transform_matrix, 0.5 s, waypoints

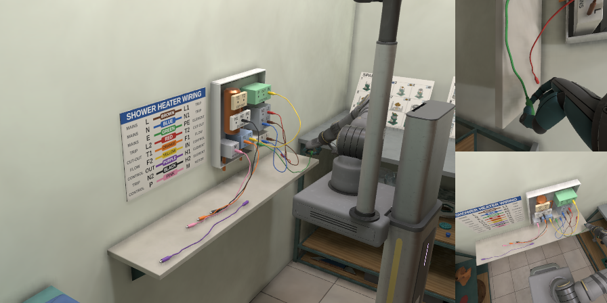R 455 -446 32, 30 -50 -81, 86 51 0, 2, tips 16 28 90, 15 48 91, 5 38 53. Base. Camera -510 1363 835, 59 -72 -37, -77 -63 1
matrix: -0.418 0.858 0.298 0.455 0.696 0.514 -0.501 -0.446 -0.583 -0.002 -0.813 0.032; gripper: 0.002; thumb: 0.016 0.028 0.090; index: 0.015 0.048 0.091; middle: 0.005 0.038 0.053
base: 0.000 0.000 0.000

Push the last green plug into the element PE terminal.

matrix: -0.660 0.720 0.212 0.379 0.651 0.690 -0.317 -0.376 -0.375 -0.071 -0.924 0.059; gripper: 0.000; thumb: 0.016 0.036 0.086; index: 0.017 0.041 0.087; middle: 0.005 0.038 0.052
